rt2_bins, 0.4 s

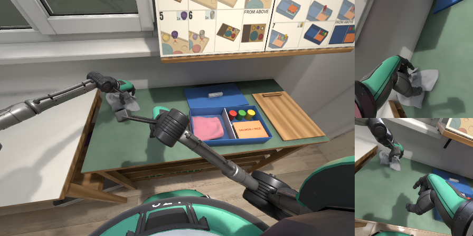R 371 39 166, 7 33 -94, 98 -17 2, 32, tips 15 15 124, 15 79 125, 6 43 75, -10 41 65, -21 39 60. L 634 176 75, 13 17 -98, -82 57 -1, 38, tips 15 -10 124, 15 -84 125, 6 -44 74, -10 -40 66, -21 -40 59. Base. Head -8 49. Camera 112 -11 568, 58 -9 -81, -14 -99 1

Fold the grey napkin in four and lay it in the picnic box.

0 128 128 128 128 128 128 171 128 128 128 128 128 128 128 128 128 128 128 128 128 128 128 130 130 108 128 130 128 153 128 128 128 128 128 128 128 128 128 128 128 128 128 128 128 128 128 128 128 128
